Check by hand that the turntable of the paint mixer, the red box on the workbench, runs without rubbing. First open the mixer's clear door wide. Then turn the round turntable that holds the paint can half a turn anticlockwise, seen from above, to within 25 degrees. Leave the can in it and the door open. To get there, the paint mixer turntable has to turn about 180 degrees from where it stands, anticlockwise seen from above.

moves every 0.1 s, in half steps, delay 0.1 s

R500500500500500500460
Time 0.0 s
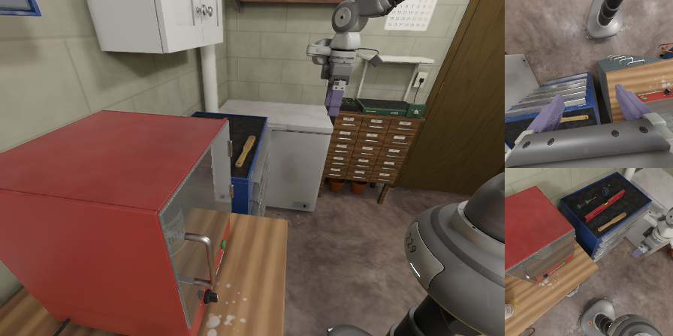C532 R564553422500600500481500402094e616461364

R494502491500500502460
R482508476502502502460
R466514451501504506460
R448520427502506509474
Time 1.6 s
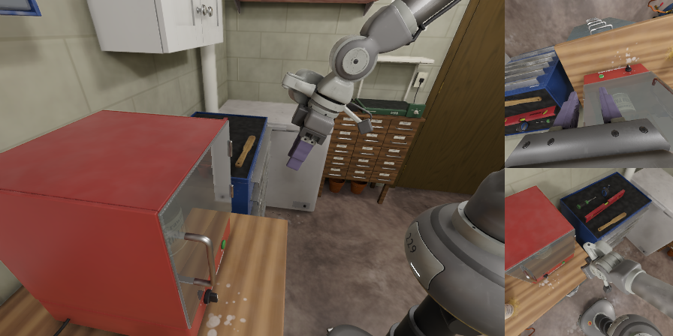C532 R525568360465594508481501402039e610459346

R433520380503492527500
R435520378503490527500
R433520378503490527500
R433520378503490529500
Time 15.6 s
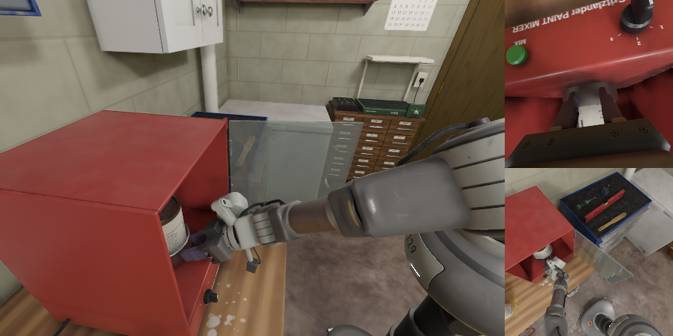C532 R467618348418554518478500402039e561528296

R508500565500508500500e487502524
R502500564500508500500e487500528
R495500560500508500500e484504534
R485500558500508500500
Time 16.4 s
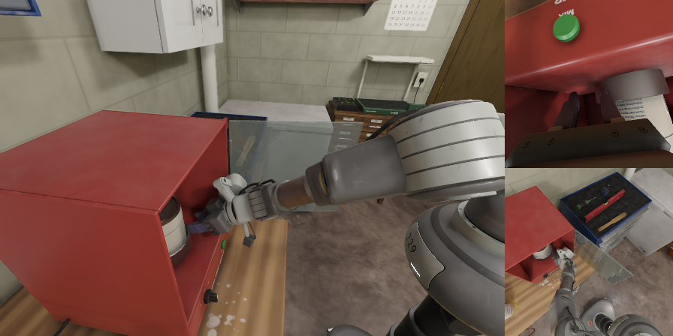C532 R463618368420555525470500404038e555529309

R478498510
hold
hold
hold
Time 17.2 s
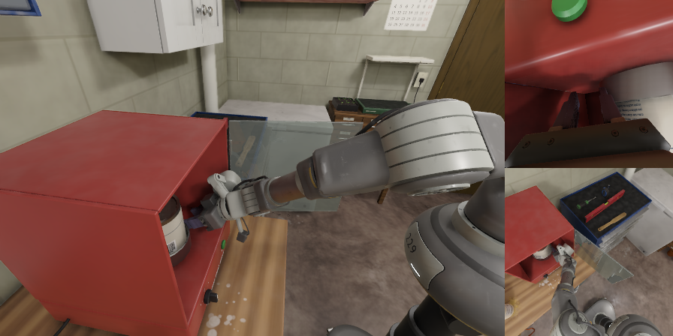C532 R461618370420555525470500404039e554530312

R549488489e514484466
R565480480500500500540
R583470469500498500540
R595462459500498498540
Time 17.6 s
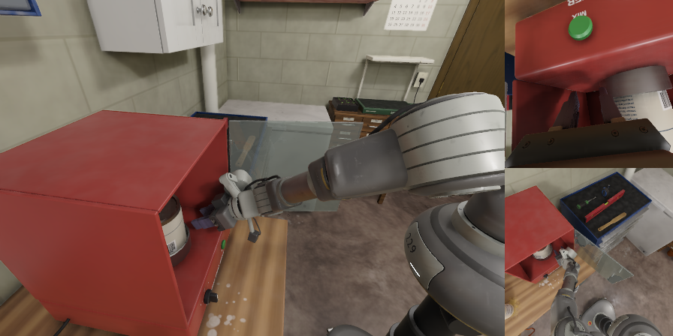C532 R470616368420555525471500404039e556527307

R601454450500498498540e550434438
R602448444500498498540e556430439
R599446439499496496537e561430444
R593444438499496496500
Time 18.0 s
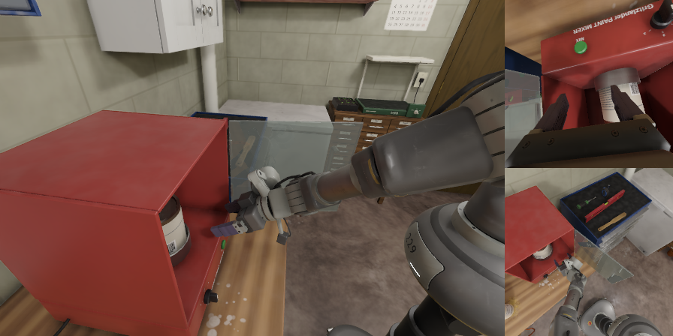C532 R489606358420555523472500404079e567513294

R584446442499496496500
R573452447498496498500
R556462460498496498500
R538474470
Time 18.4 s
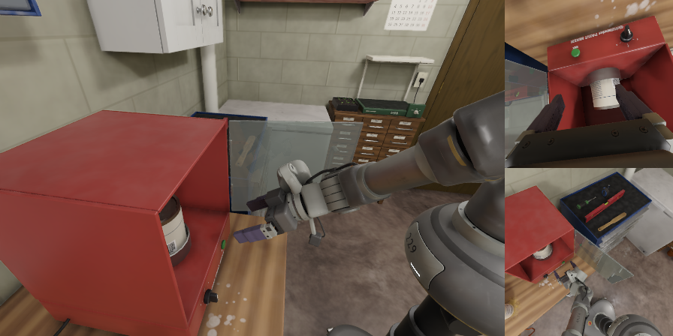C532 R502598348420557521475500403094e578501288

R521486484
hold
hold
hold
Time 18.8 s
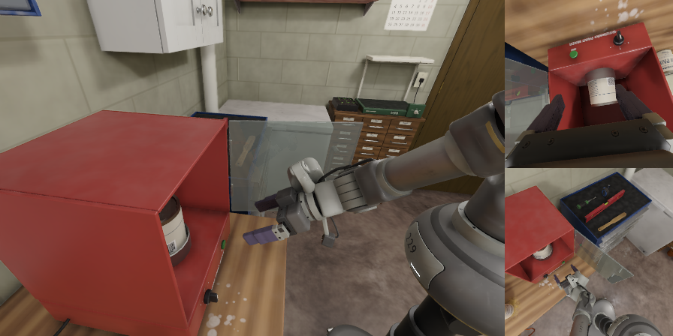C532 R505596346420557520475500403094e580498287

hold
hold
hold
hold
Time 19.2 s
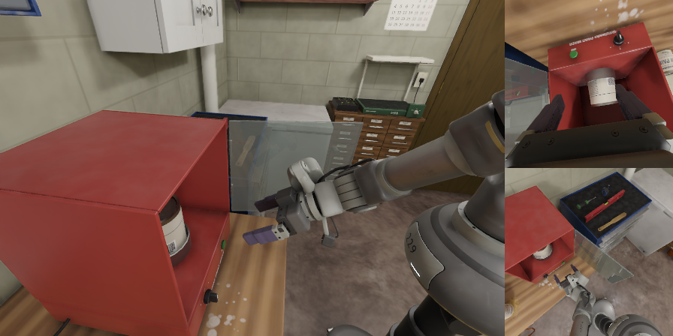C532 R505596346421557520475500403094e580498287

hold
hold
hold
hold
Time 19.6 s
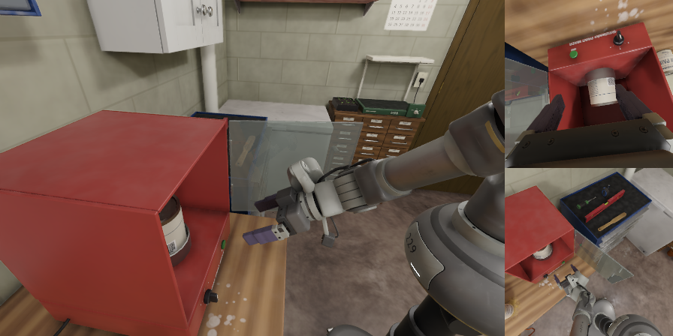C532 R505596346421557520475500403094e580498287

hold
hold
hold
hold
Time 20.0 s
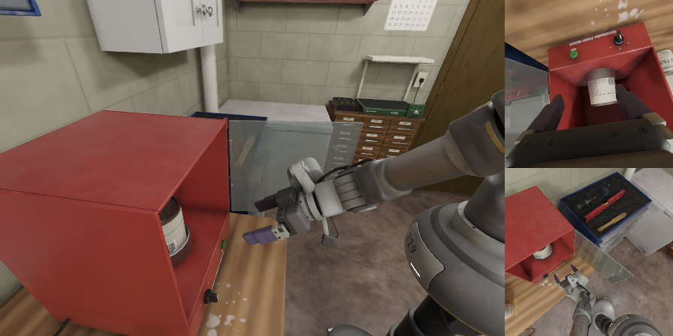C532 R505596346421557520475500403094e580498287

done
